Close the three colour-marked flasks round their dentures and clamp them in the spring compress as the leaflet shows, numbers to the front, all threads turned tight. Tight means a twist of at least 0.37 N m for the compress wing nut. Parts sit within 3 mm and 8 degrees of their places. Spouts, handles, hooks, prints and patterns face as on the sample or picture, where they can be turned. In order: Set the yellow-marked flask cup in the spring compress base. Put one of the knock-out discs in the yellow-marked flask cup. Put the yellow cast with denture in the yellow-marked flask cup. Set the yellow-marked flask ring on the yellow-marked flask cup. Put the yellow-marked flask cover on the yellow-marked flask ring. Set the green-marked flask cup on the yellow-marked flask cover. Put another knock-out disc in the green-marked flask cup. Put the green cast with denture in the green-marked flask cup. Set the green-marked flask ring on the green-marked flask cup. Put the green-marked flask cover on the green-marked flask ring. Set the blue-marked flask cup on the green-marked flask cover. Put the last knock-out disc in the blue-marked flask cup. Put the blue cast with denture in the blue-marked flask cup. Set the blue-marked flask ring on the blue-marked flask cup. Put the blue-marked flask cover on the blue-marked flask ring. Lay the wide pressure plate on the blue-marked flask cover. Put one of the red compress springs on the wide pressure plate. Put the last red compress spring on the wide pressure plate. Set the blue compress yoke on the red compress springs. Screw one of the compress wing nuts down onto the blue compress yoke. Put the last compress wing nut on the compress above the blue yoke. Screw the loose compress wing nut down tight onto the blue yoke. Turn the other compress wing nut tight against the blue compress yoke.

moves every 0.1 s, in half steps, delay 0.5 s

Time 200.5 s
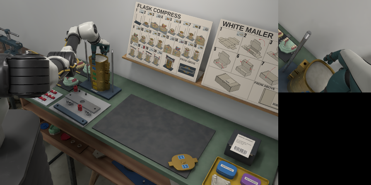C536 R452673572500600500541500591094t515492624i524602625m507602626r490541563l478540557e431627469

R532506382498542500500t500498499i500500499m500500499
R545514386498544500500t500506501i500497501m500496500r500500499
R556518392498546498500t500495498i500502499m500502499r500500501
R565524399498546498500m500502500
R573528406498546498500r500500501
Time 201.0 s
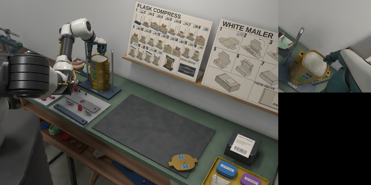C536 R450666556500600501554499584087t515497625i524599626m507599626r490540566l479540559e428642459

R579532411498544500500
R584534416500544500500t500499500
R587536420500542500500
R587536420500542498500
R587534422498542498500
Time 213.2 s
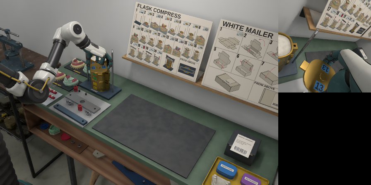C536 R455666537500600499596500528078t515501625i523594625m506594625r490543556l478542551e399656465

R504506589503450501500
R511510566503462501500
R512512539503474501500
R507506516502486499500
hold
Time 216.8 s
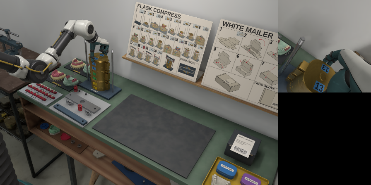C536 R451673572500600500555500583082t515499625i524596625m507596625r490543556l478542551e394647488

R495486496t500499500r500499504l501499503
R491470489r500501504l500500503
R476460468r500500502l500500502
R456464438500502500500r500500502
R436478408t500511500i500487500m500489500r500499502l501499502
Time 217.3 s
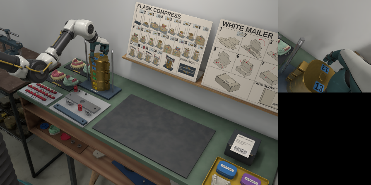C536 R452672572500600500555500583089t515495625i524600625m507599626r490542559l478541554e394647488

R425492389500502500500r500499502
R425512386500502500500t500510500i500488500m500489500
R434536393498504501500t500509500
R451568410t500503500i500495500m500495500
R469598432499504503500t500502500m500495500
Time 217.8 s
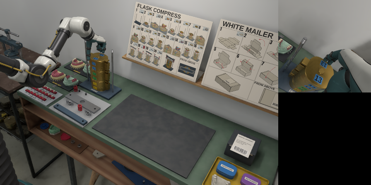C536 R447667565501600500556500583089t515495625i524599625m507599626r490541564l478540558e395650484

R486618453t500502500
R497630467
R501622478498502501500
R501602486t501506499i500496500m500496499r500500499
R500566493t500501500i500499500m500500499r499500500
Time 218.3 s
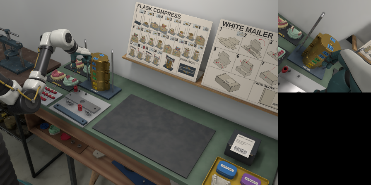C536 R432675541501600500558499582060t515509625i524583625m506585626r490540566l479539559e393662457

R498534497m500501500r499500500
Ri500502500r500500501
hold
hold
hold
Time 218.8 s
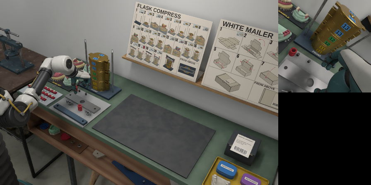C536 R432702534500600500559500581051t515514624i524580625m506580625r490540566l479539559e386666443

hold
R498496501
R499496503
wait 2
R498498501
hold
R498500501
R497518499
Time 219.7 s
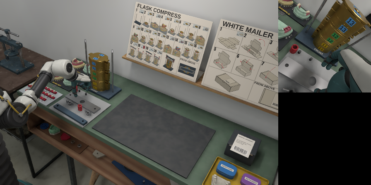C536 R432705534500600500559500581055t515512625i524582625m506582625r490540567l479539559e384667442

R497538499
R497560499
R500564500
R500558500
R498544501
R498524501
hold
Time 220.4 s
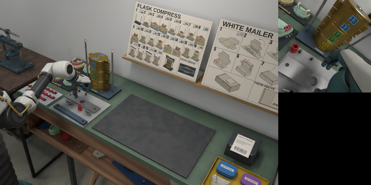C536 R432708534500600500559500580055t515512625i524582625m506582625r490540567l479539559e383668443

hold
Rt500505499i500495500m500495500
hold
Rt500505500i500495500
R496500498500500500500t500499500i500495500m500495500
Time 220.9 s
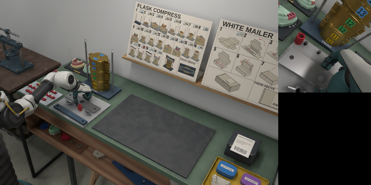C536 R432720535500600500559500581055t515512625i524582625m506581625r490540567l479539559e380669444

Rt500499500i500495500m500495500
Ri500499500m500495500
Rt501517498i499493499m500493498r500500498l500500499
Rt503534492i499485497m499486496r500500497l500500498
Rt505546483i498478494m499480492r500500497l501500497
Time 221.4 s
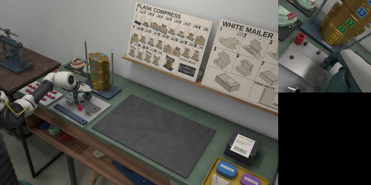C536 R432720535500600500559500581048t515515624i524578625m506579625r490540567l479539559e380669444

Rt505544484r500500497
Rt505545483i498476493m499477492r500500497l501501497
Rr500500497
Rr500500497l500500498
Rt504544483r500500497l500500498
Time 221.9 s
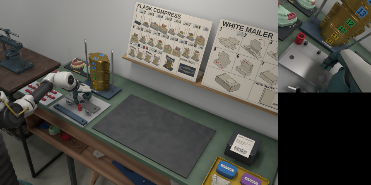C536 R432720534500600500559500581043t515517624i524575625m506575625r490540564l479539558e380669444

R498490501
R498474501
R500442504502500499500r500501498l500501498
R503400512
R505366520
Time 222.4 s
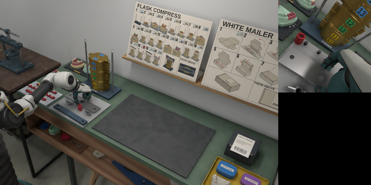C536 R432720534500600500559500581042t515518624i524575625m506575625r490540560l479539554e380669444

R507358528500498500500r499501499l500501499
R513360537
R517366544500498500500
R521370550499498498500r500502499
R523372554499496498500
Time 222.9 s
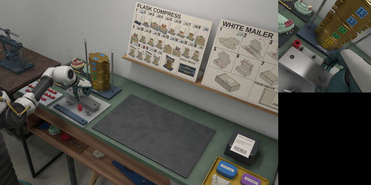C536 R433710536500600501559499580042t515518624i524575625m506575625r490541557l479541551e382668443

R523376558
R524376560
R526378564500498500500
R528382567
R532400569502498499500
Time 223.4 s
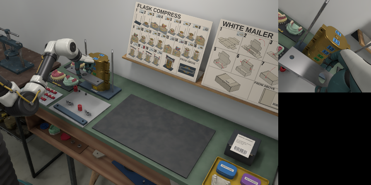C536 R437681545500600500558500581042t515518624i524575625m506575625r490542556l478541551e391663455

R537424569502498499500
R534456561
R530482550502498499500
R519496533
hold
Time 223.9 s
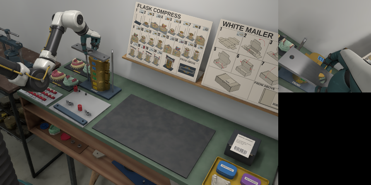C536 R444655560500600500557500582042t515518624i524575625m506575625r490543556l478541551e397651479

hold
hold
hold
hold
hold
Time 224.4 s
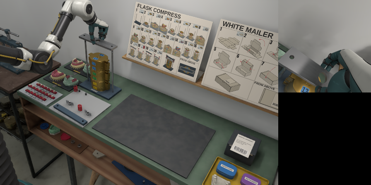C536 R451649572500600500555500583042t515518624i524575625m506575625r490543556l478541551e398639494

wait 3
R495492496
R497496495
R498502497498502501500
R498504497
R496504498
R496502498
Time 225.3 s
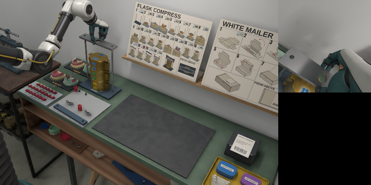C536 R451649572500600501555499583042t515518624i524575625m506575625r490543556l478541551e397639494

R496502498
R496504498
R496504498
R497504499
R496504498
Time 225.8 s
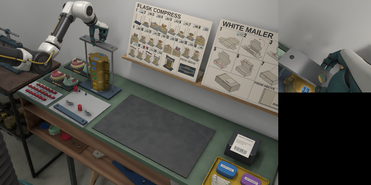C536 R451652572500600500556501583042t515518624i524575625m506575625r490543556l478541551e397640493

R496504498
R496504498
R496502498
R496502498
R496502498
